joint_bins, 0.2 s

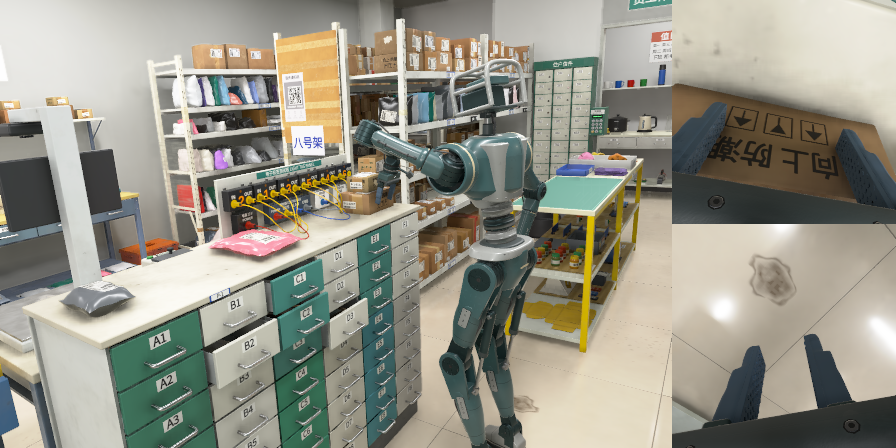R joints 2 57 -85 80 -164 25 -81, 92 -379 584, -1 -1 -100, 44 90 -1, 34. L joints 120 26 -117 111 94 -70 90, 455 94 1099, 27 6 -96, -17 99 1, 90. Torso joints 485. Base. Camera -894 1686 1515, 70 -67 -24, -70 -71 -6

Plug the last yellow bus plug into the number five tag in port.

128 128 128 128 128 128 128 78 126 127 125 116 130 131 117 210 128 128 128 128
